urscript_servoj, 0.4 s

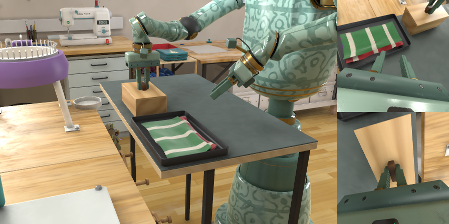R joints 60 3 -47 60 84 -127 -7, 555 -72 84, 1 0 -100, 100 0 1, 15. L joints 87 68 -117 135 32 -47 -103, 408 192 123, 58 -40 -71, -57 -82 -1, 39. Torso joints 413. Base. Camera 884 1049 427, -33 -87 -35, -94 35 1
servoj([1.0517, 0.0467, -0.8131, 1.0467, 1.4687, -2.2088, -0.1241]) # right
rq_move(219) # right
servoj([1.5235, 1.1835, -2.0421, 2.3644, 0.5597, -0.8183, -1.7904]) # left
rq_move(165) # left
set_torso([0.413])
set_base([0.000, 0.000, 0.0000])

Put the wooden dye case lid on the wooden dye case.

servoj([1.0531, 0.0473, -0.8130, 1.0513, 1.4719, -2.2135, -0.1190]) # right
rq_move(255) # right
servoj([1.5227, 1.1835, -2.0421, 2.3640, 0.5585, -0.8178, -1.7899]) # left
set_base([0.000, 0.000, -0.0005])
